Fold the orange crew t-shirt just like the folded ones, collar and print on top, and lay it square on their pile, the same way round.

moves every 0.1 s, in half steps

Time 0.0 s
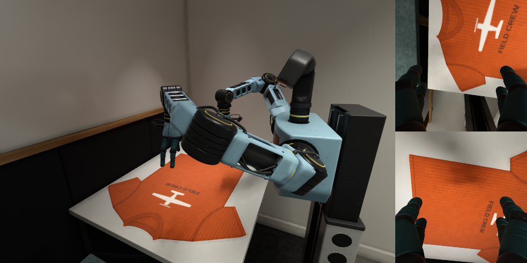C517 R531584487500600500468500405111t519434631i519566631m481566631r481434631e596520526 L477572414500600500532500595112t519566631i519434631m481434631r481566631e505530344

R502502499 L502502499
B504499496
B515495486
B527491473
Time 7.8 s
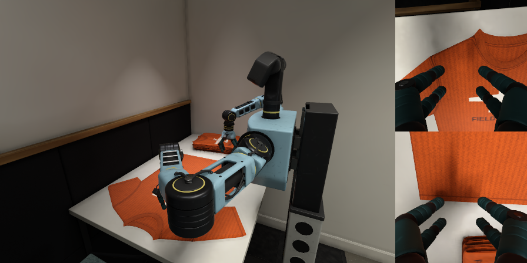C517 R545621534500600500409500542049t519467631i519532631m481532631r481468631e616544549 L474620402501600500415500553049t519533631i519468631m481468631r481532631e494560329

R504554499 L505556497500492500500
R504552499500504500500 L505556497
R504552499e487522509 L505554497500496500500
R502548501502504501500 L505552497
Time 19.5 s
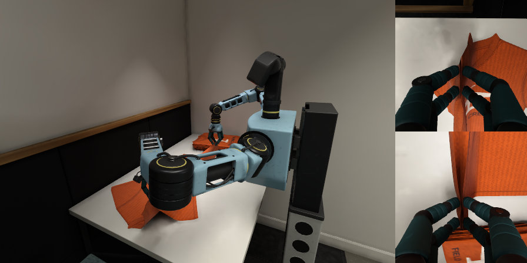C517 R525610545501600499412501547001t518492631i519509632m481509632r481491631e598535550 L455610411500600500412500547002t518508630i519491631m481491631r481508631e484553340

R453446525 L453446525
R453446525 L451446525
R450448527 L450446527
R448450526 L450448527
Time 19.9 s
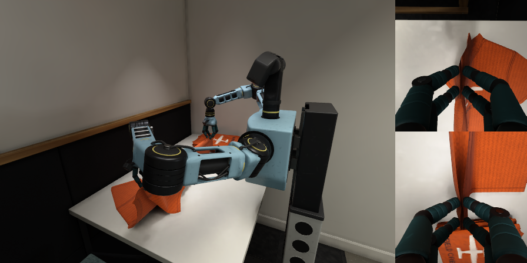C517 R517601550501600499412501547001t518492631i519509632m481509632r481491631e591530548 L446601415500600500412501547002t518508630i519491631m481491631r481508631e480549347

R448450528 L450450529e481466549
R446452528 L448452528
R446454528 L448454528
R448458528 L448456528
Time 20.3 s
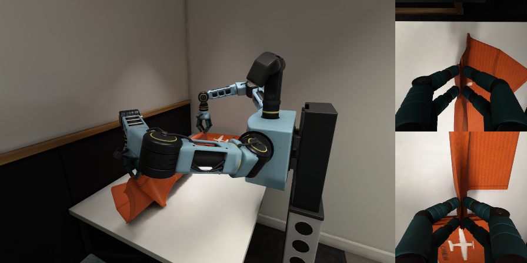C517 R507592555501600499412501547001t518492631i519509632m481509632r481491631e582527545 L437592421501600500412501547002t518508630i519491631m481491631r481508631e476544355

R449462524 L453460525
R454466522 L455466524
R461472520 L463470520
R468478517e459508490 L470476518
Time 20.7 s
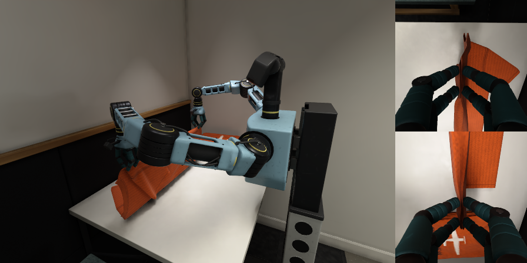C517 R499586559501600499412501547001t518492631i519509632m481509632r481491631e573527543 L429586425501600500412501547002t518508630i519491631m481491631r481508631e474541364

R478484512e468512497 L478482512
R485490508e477514499 L487490509
L494496505
hold
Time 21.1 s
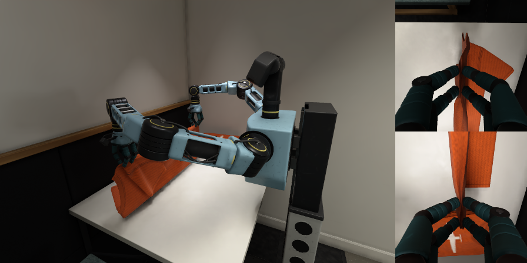C517 R495584561501600499412501547001t518492631i519509632m481509632r481491631e569528542 L425583427500600500412500547002t518508630i519491631m481491631r481508631e473540368

L501500498
hold
hold
hold
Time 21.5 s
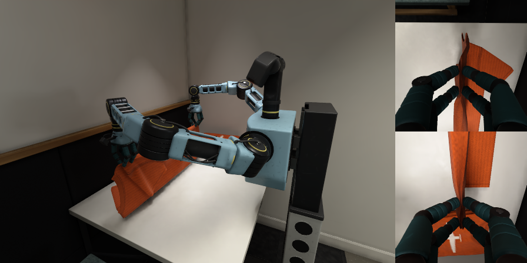C517 R495584561500600499412501547001t518492631i519509632m481509632r481491631e569529542 L425583427500600500412500547002t518508630i519491631m481491631r481508631e473540368

hold
hold
hold
hold
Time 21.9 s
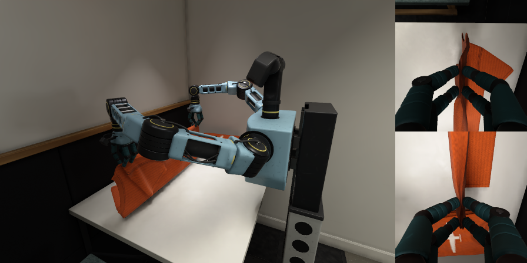C517 R495584561500600499412501547001t518492631i519509632m481509632r481491631e569529542 L425583427500600500412500547002t518508630i519491631m481491631r481508631e473540368

hold
R504502499 L505504497
R507506498 L506506495
R510512495 L510512495
